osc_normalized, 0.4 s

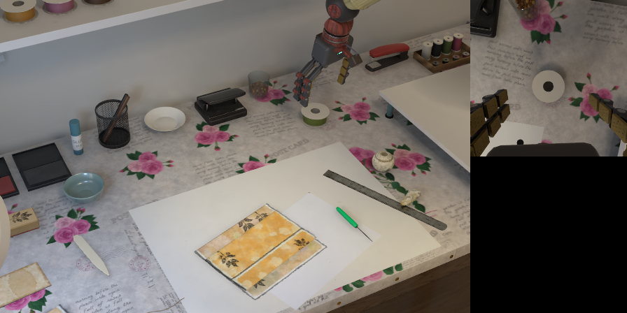R 741 289 844, 17 3 -99, 20 -98 0, 132. Camera -655 1267 1983, 69 -36 -63, -46 -89 1

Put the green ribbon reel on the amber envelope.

[0.017, 0.003, -0.098, 0.000, 0.000, 0.000, -0.48]
